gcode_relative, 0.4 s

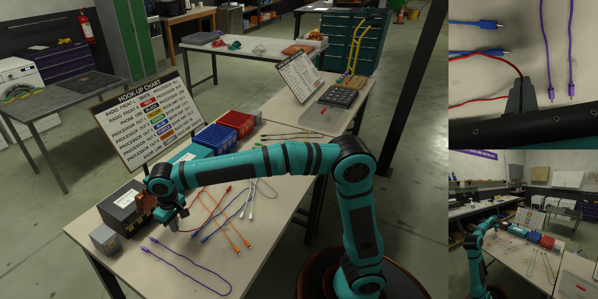R 751 202 59, 0 0 -100, 23 97 0, 2. Base. Camera 362 739 815, 27 -78 -57, -96 -29 -5

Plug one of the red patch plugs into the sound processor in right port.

G91 G1 X1.7 Y5.9 Z-27.9 A-0.2 B0.1 C0.0 S0.4
